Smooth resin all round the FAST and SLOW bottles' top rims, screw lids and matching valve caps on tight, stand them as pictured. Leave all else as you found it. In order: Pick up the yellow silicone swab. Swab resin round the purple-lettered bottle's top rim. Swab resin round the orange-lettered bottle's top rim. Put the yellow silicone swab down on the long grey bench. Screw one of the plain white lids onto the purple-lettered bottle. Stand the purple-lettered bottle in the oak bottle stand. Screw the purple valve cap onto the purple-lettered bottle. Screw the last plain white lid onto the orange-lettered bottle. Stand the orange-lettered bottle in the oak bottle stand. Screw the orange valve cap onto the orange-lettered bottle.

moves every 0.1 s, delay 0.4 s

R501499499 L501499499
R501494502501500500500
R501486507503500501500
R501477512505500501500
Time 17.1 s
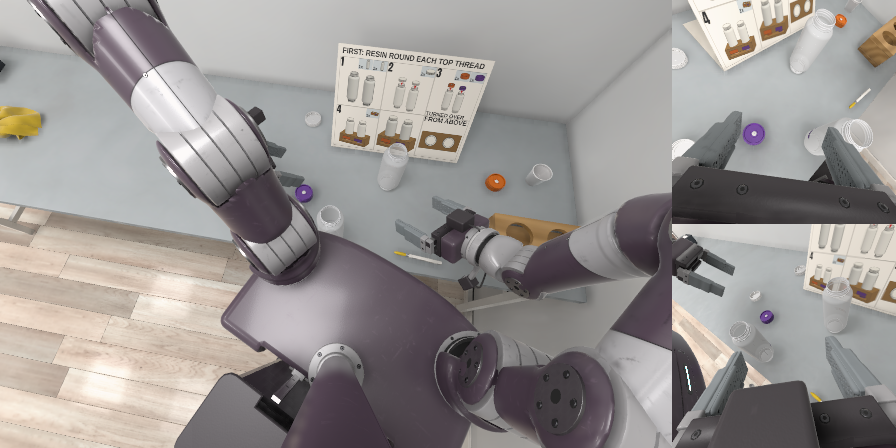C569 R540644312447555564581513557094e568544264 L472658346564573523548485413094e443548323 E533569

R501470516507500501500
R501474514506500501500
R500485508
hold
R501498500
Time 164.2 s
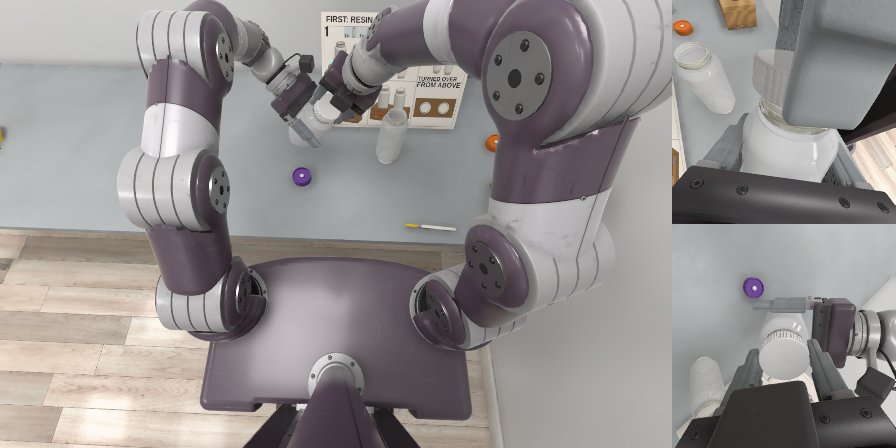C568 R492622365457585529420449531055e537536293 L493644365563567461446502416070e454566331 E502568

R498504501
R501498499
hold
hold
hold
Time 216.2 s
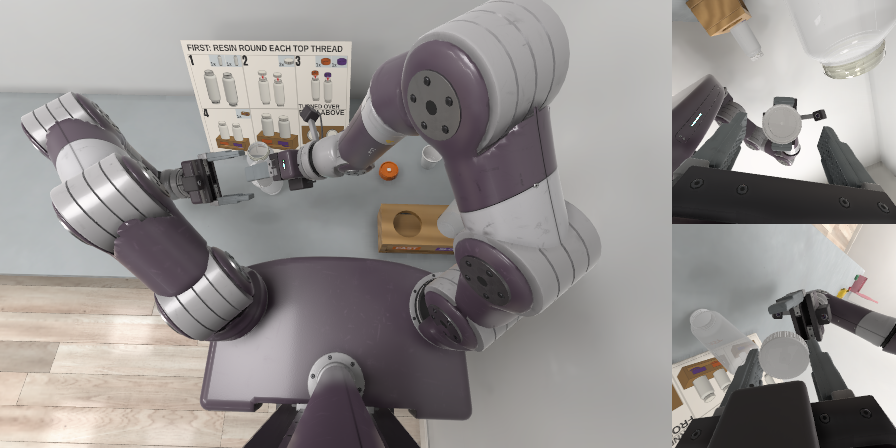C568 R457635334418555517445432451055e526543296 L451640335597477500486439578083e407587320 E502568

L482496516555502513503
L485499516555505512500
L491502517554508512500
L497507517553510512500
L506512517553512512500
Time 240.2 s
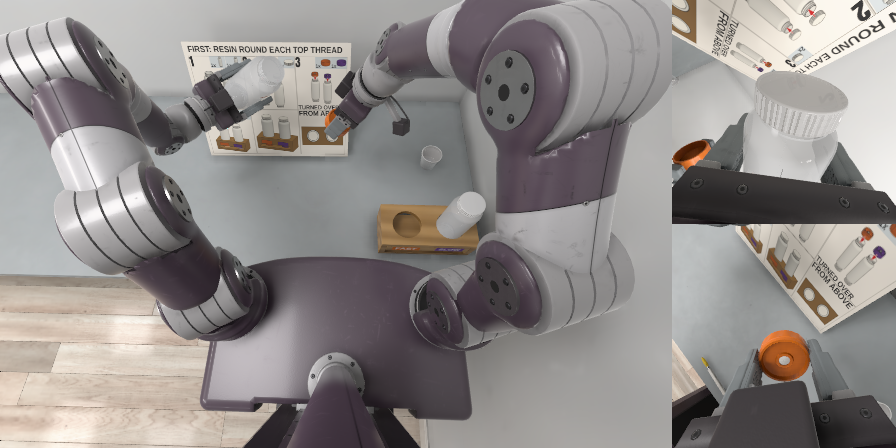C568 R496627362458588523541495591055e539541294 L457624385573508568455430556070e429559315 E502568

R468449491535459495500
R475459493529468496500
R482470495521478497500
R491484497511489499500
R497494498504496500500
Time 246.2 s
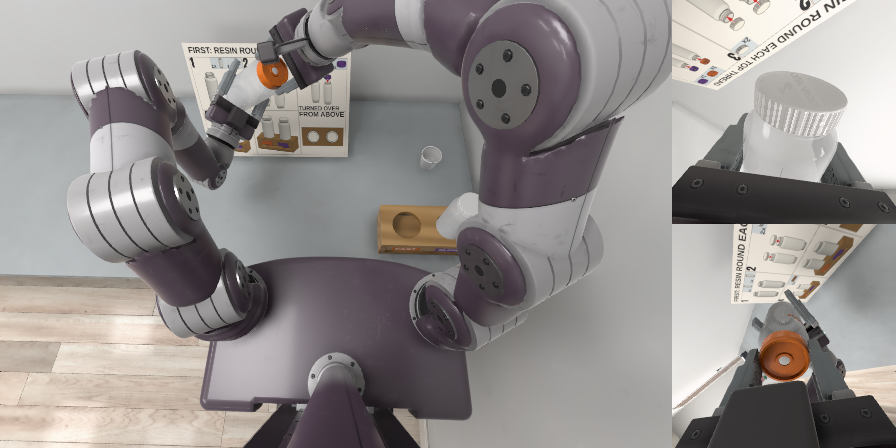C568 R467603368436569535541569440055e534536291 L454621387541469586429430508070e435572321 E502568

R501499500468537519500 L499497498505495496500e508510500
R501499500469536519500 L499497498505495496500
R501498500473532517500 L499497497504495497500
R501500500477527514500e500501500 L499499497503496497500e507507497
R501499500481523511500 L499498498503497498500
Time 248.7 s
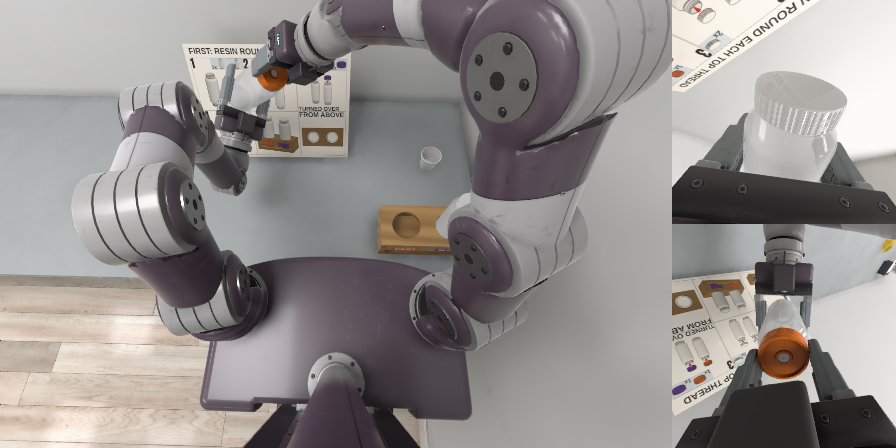C568 R467603368436568535423444468056e533535292 L453620386525453585423437487070e442581320 E502568

R500499499499501501523 L500498499501498499500
R500499498500500500500 L501499499500499499500
R501499498501499500500 L502500498
R502498498 L502500498500501500500
R506494496 L501499499500501501500
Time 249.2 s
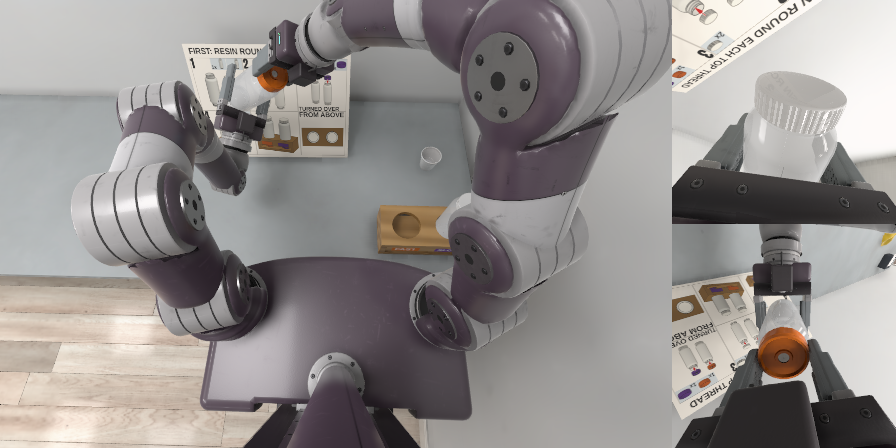C568 R467603368436568535424442471055e533535292 L453620386525454585424436488070e441581320 E502568

R512488493
R523482490500502500500 L501499498e500500496
R533479487501503499500 L504499496500501502500e501502493
R541484486503504499500e511495484 L515500490503502508500e503503489
R544490489504505499500e517493473 L528502483506505516500e504505486
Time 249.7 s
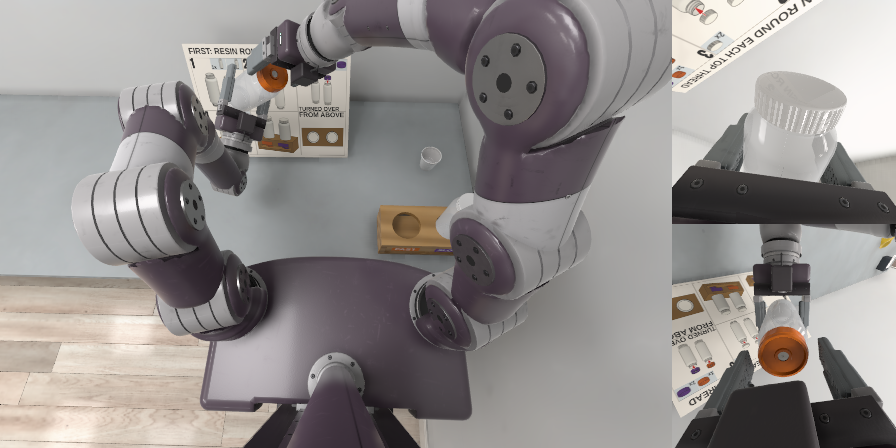C568 R468602367435568535424443470078e534534291 L453620386525453585424437487070e442581320 E502568

R534496493503504499500 L544505474510508525500e505503488
R520499496501503499500 L555508467513510532500e507500490
R508500498 L561509462516512534500e509498493
R503499499 L562509460519513533500e511495497
R501500499501500499500 L562509459521514530500e513496499
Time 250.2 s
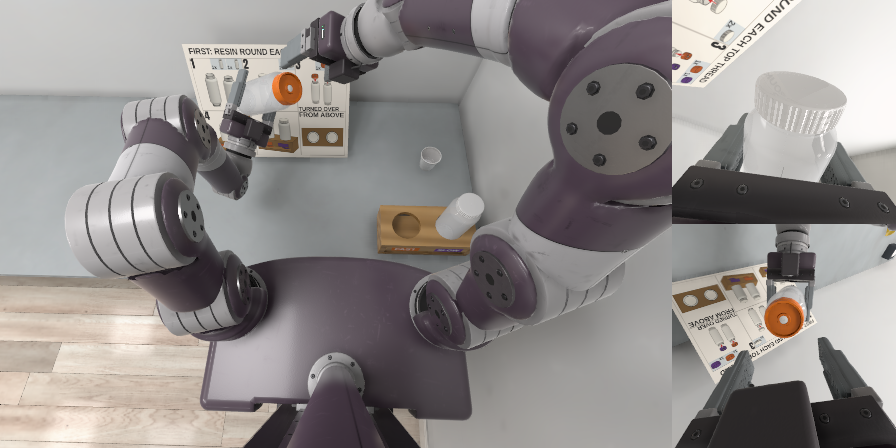C568 R484595363438567541422444472078e542530279 L458621383533453582431429487070e443583316 E502568

L561510458523514529500e516495499
L561511457525515527500e519494498
L561510457526516525500e521493497
L560510457528517523500e523494494
L559510457530519522500e525492494
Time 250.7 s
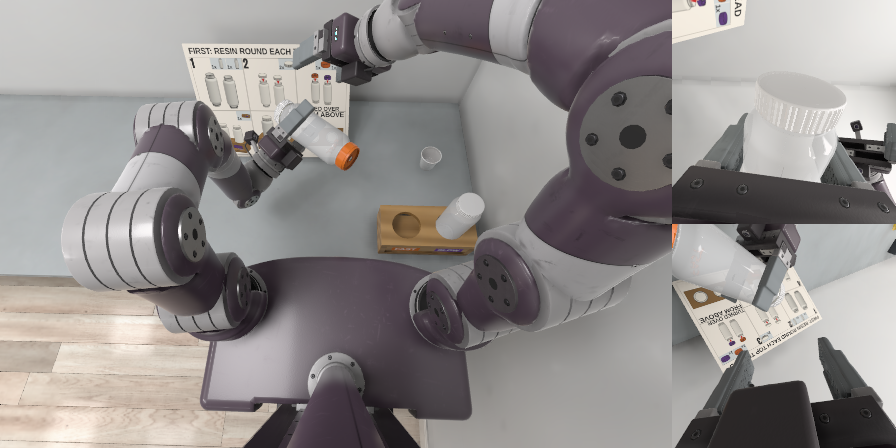C568 R489595362440567544420446473078e544529276 L492626362575463556479408467070e448581313 E502568

L558511457532521520500e526493494
L556511457534523517500e526493494
L553512458535525514500
R500498499 L549511461536527512500
L541510466535528508500
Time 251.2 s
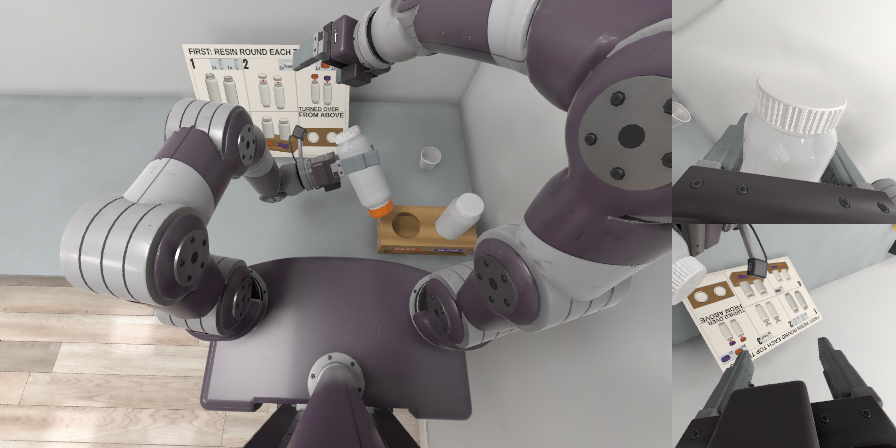C568 R489595362440567544420446473078e543529276 L520632343596480521499427431070e460578310 E502568

L533508472531526505500
L522506482522519503500
L511503490513512502500
L504501495506506501500
hold
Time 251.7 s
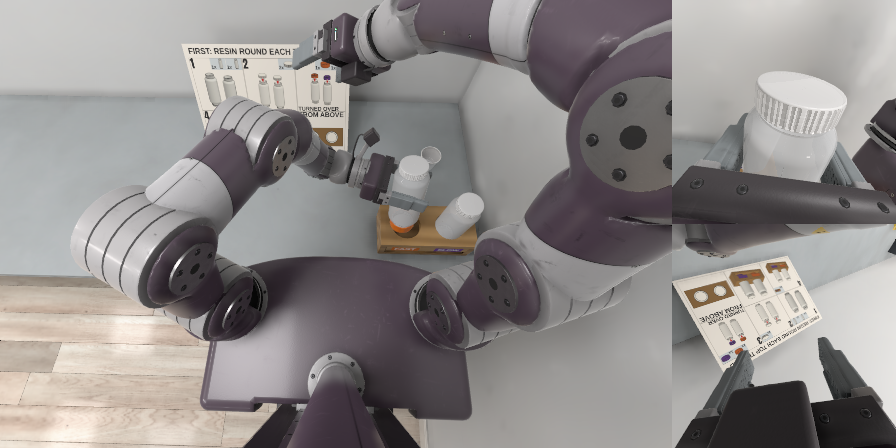C568 R489594362440567544420446473078e543529276 L548638321594507466468484407070e473576308 E502568

hold
hold
hold
L499502497
L498506495
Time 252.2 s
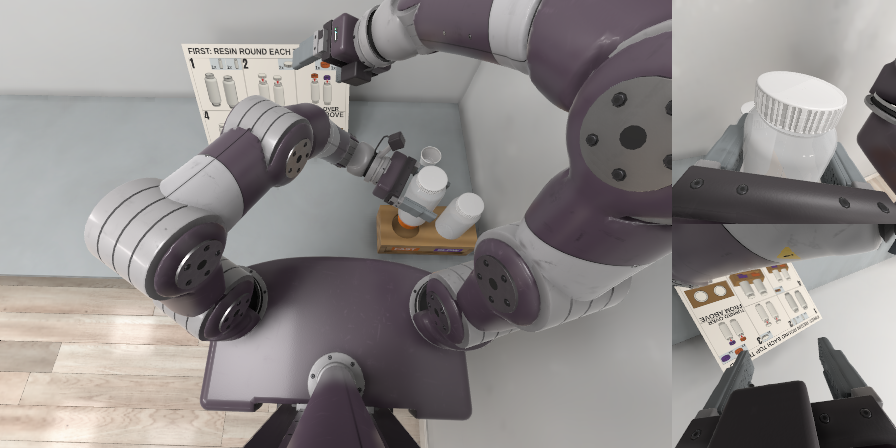C568 R489594362440567544420446473078e543529276 L552640318587516454454499411070e478577308 E502568

L498513493501500499500
L498519494
L498523496
L499524498
L500523499
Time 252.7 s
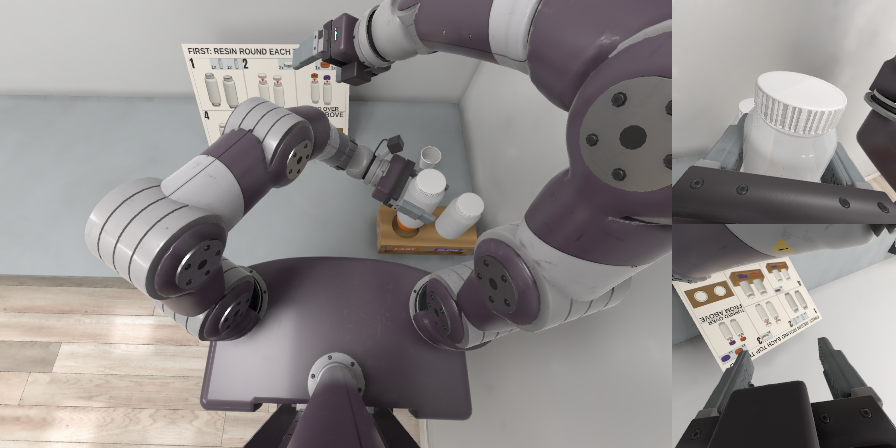C568 R489594362440567544420446473078e543529276 L552642317587516454454499411070e478577308 E502568

L500520499
L499517499
L499513499
L500507499
hold
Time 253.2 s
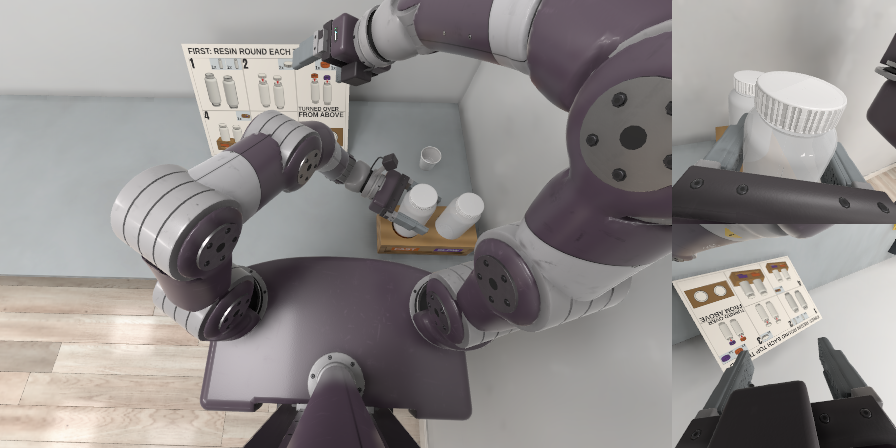C568 R489594362440567544420446473078e543529276 L552654315587516454454500411070e480586311 E502568

hold
hold
L499500499
L499502499
L499504499
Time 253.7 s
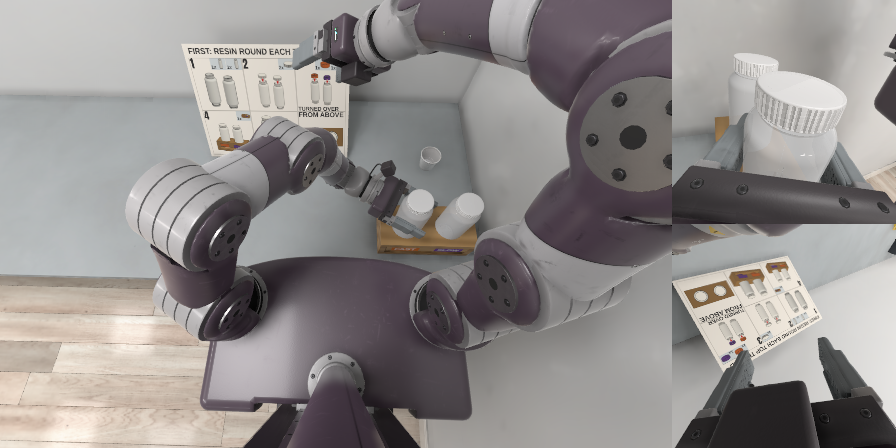C568 R489594362440567544420446473078e543529276 L552659315588516454454500411070e481590313 E502568

L500505499
L500505499
L500505499
L499505499
L499499499
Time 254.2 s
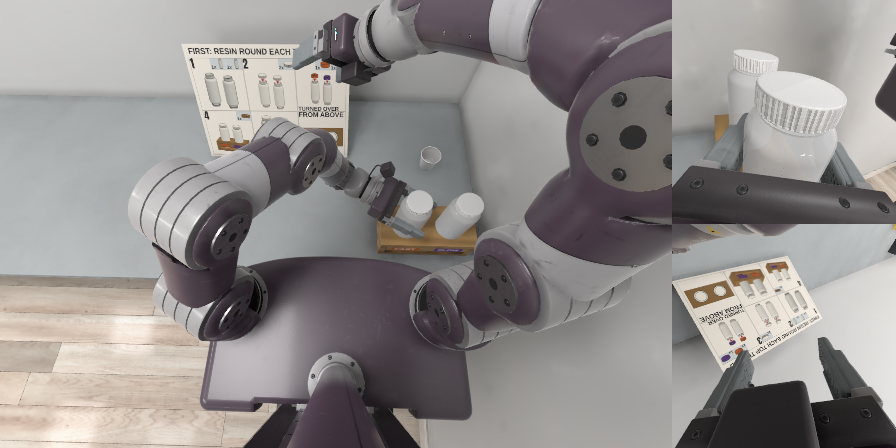C568 R489594362440567544420446473078e543529276 L552660315588516454454500411070e481591313 E502568

hold
hold
L500499499
hold
L500499499500500500522
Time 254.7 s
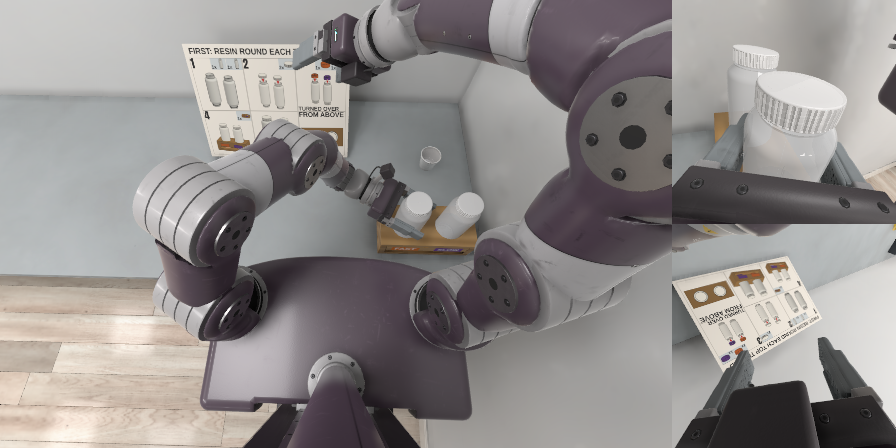C568 R489594362440567544420446473078e543529276 L552661316588516454454500411070e481593314 E502568

hold
hold
hold
hold
hold
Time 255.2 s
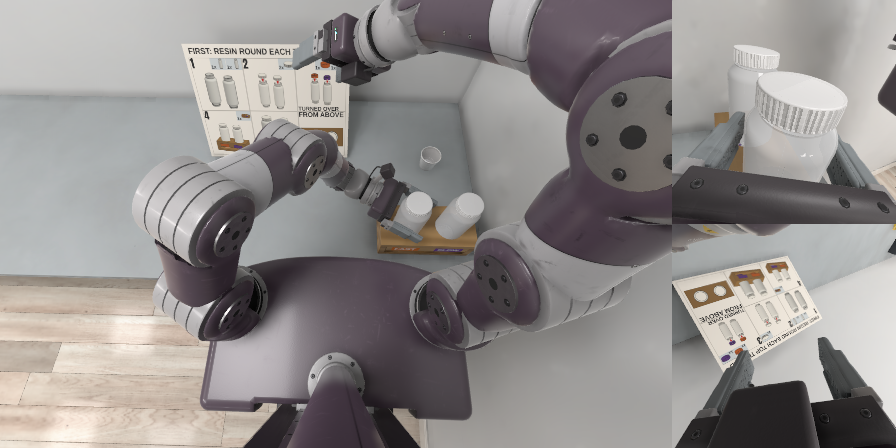C568 R489594362440567544420446473078e543529276 L552661315588516454454500411088e481592313 E502568

L499499499
L495498501
L489496504
L479492509
L472487513
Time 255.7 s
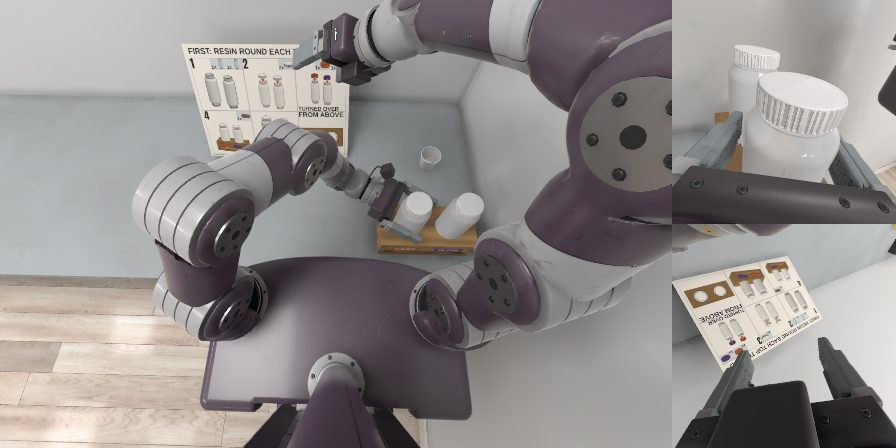C568 R489594362440567544420446473078e543529276 L552661315588516454454500411092e481593313 E502568

L476476511
L485466507
L494457501
L501452497
L504454497
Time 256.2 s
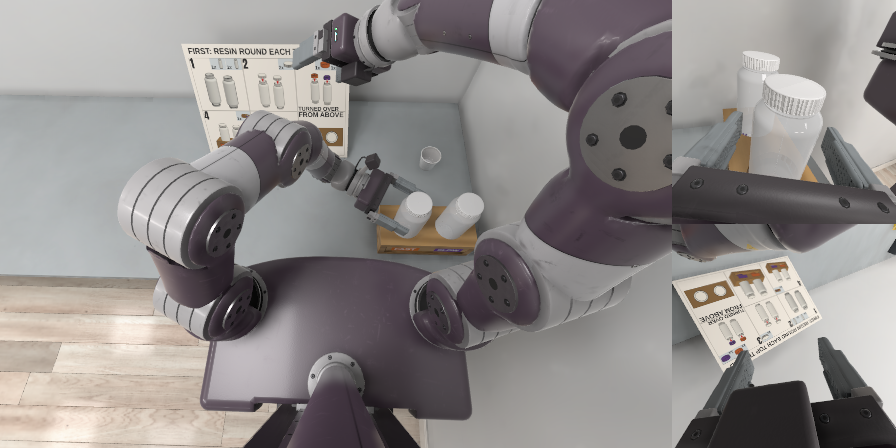C568 R489594362440567544421446473078e543529276 L543657320588516455454499411092e476590315 E502568

L503461497
L501475498
L501487499
L501495499
L500498499
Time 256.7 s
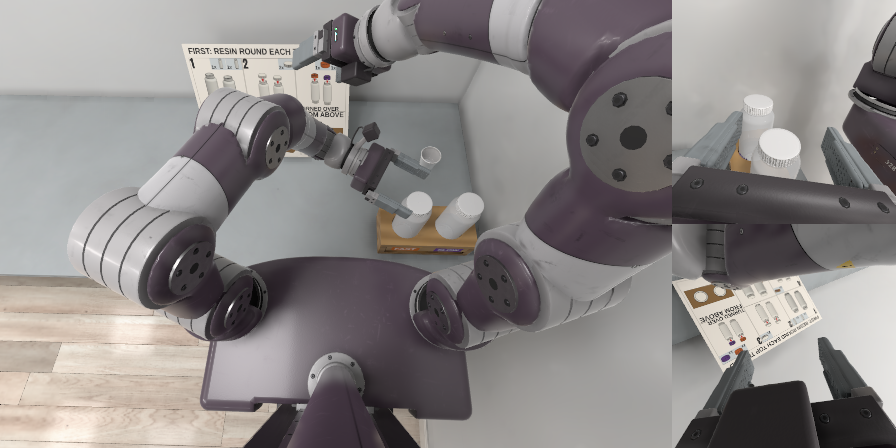C568 R489594362440567544421446473078e543529276 L541635321588516455454500411092e471574309 E502568

hold
hold
hold
hold
hold
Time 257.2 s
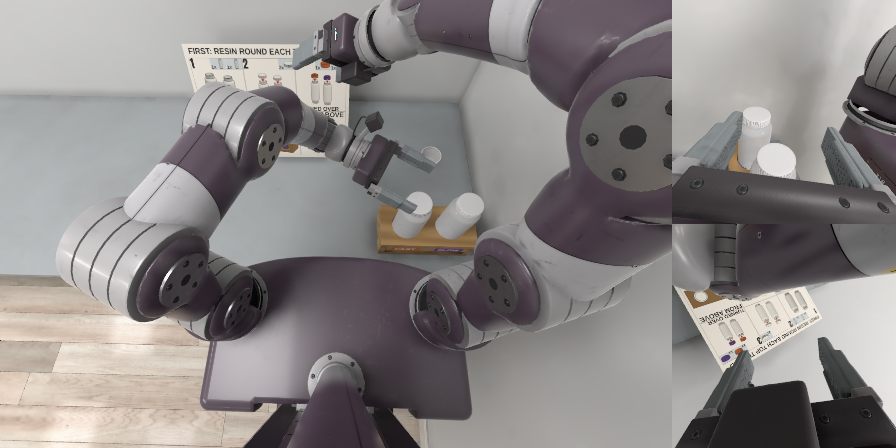C568 R489594362440567544420446473078e543529276 L541630321588516454454500411092e470570306 E502568

hold
hold
hold
hold
hold
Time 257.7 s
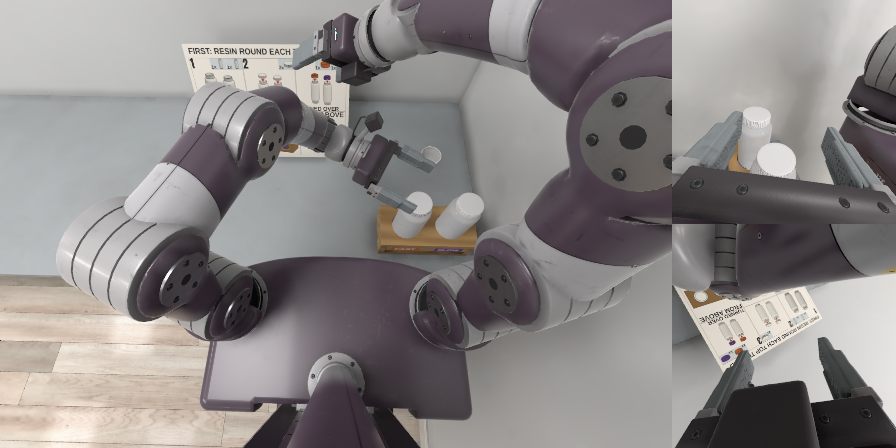C568 R489594362440567544420446473078e543529276 L541630321588516454454500411092e470570306 E502568

hold
hold
hold
hold
hold
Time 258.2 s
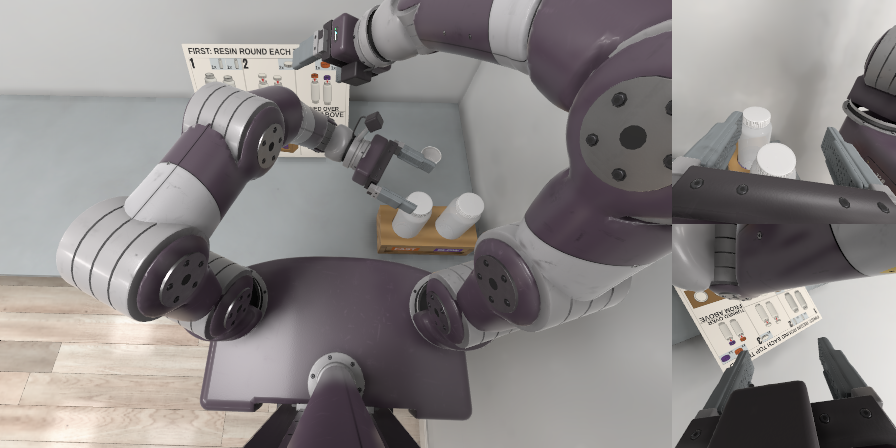C568 R489594362440567544420446473078e543529276 L541630321588516454454500411092e470570306 E502568

hold
hold
hold
hold
hold
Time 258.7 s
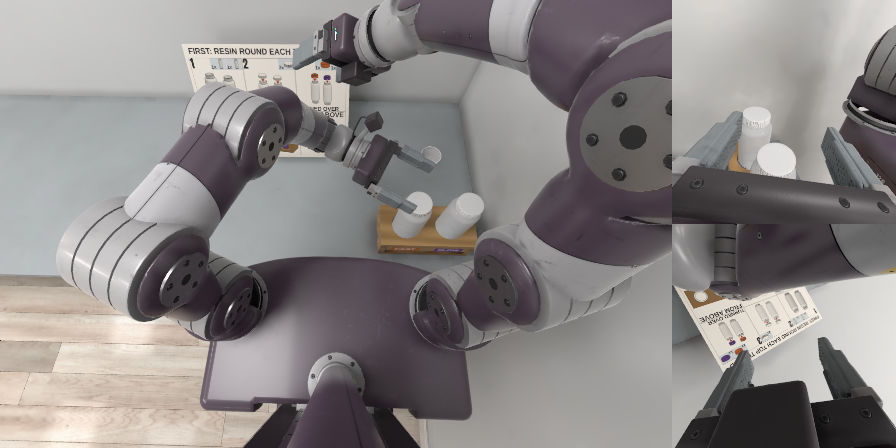C568 R489594362440567544420446473078e543529276 L541630321588516454454500411092e470570306 E502568

done
